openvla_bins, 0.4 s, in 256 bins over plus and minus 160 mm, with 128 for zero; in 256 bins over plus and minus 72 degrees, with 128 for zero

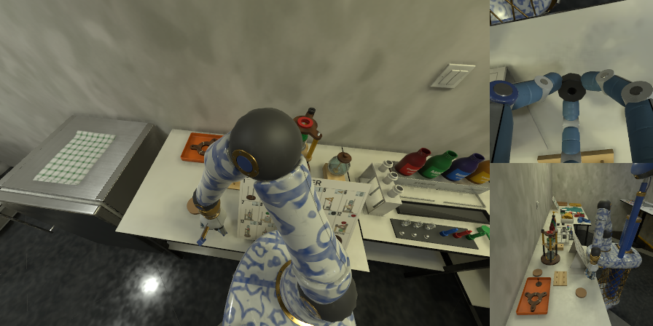R -109 247 718, 0 60 80, -67 -59 45, 21, tips 0 -19 146, 17 9 146, -16 8 146. Base. Head 8 53. Camera 774, 0 -60 -80

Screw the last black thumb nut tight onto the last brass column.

138 81 76 128 108 101 12 128 128 128 128 127 128 128 128 128 128 128 128 128 128
